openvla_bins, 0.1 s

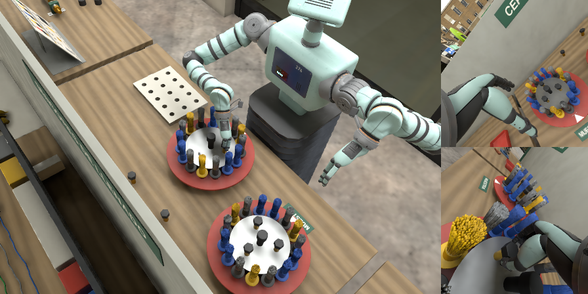R 20 -11 1451, -5 59 81, 12 80 -58, 23, tips 13 15 104, 12 64 105, 6 36 62. L 314 68 1003, -5 59 80, 78 -48 40, 81, tips 13 10 103, 18 -89 104, 3 -90 105. Base. Camera 1291, 4 -59 -80

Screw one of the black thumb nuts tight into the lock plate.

128 128 128 129 114 110 73 128 128 128 128 128 128 128 128 128 128 128 128 128 128 128 255 128 128 128 128 128 128 128 128 128 128 128 128
